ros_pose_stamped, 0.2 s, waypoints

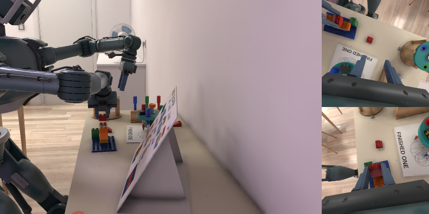R 355 129 117, -11 59 -80, 98 18 0, 30. L 414 310 201, -25 -6 -97, -25 97 0, 48. Base. Camera 574 -1157 473, 1 97 -24, 100 -1 2
right_pose: {position: {x: 0.3550, y: 0.1293, z: 0.1171}, orientation: {x: -0.606, y: -0.730, z: -0.202, w: 0.242}}
right_gripper: {position: 0.0303}
left_pose: {position: {x: 0.4136, y: 0.3098, z: 0.2008}, orientation: {x: 0.122, y: -0.984, z: 0.016, w: 0.128}}
left_gripper: {position: 0.0479}
base: {forward: 0.0000, left: 0.0000, turn_left: 0.000}

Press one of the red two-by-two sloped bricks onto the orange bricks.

right_pose: {position: {x: 0.3557, y: 0.1291, z: 0.1160}, orientation: {x: -0.606, y: -0.730, z: -0.202, w: 0.242}}
right_gripper: {position: 0.0000}
left_pose: {position: {x: 0.4135, y: 0.3098, z: 0.2007}, orientation: {x: 0.122, y: -0.984, z: 0.016, w: 0.128}}
